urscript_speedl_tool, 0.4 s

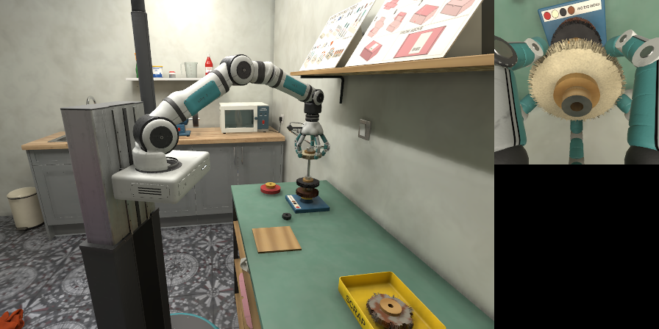R 291 327 1214, 0 100 0, 84 0 55, 102, tips 0 -60 147, 57 -18 147, 34 47 147, -34 47 146, -56 -18 146. Base. Camera 1413, 0 30 95, 100 0 0

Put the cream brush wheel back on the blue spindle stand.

speedl(in_tool([-0.001, 0.001, 0.060, 0.00, 0.00, 0.00]), a=5)
rq_move(115)
set_thumb([0.000, 0.000, 0.000])
set_index([0.000, 0.000, 0.000])
set_middle([0.000, 0.000, 0.000])
set_ring([0.000, 0.000, 0.000])
set_little([0.000, 0.000, 0.000])
set_base([0.000, 0.000, 0.000])
